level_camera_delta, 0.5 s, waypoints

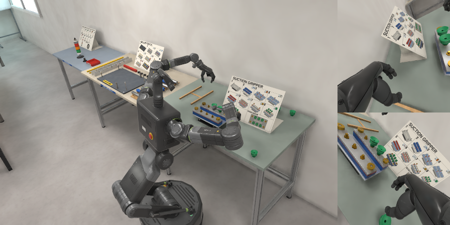R 303 1101 1444, 1 100 0, 48 -1 88, 55, tips 15 12 124, 24 81 125, 6 82 125, -10 40 66, -21 39 59. L 208 1024 1945, 0 100 -1, -97 1 24, 47, tips 15 -16 124, 24 -77 125, 6 -77 125, -10 -41 66, -22 -40 59. Base. Camera 2066, -6 55 83, 99 11 0

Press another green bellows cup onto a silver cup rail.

R515551433499500501501t500499500i501500500m500500500r500500500l499500499 L500500499500500500501t501500500i500500500m500500500r500500500l500500500 B500500500
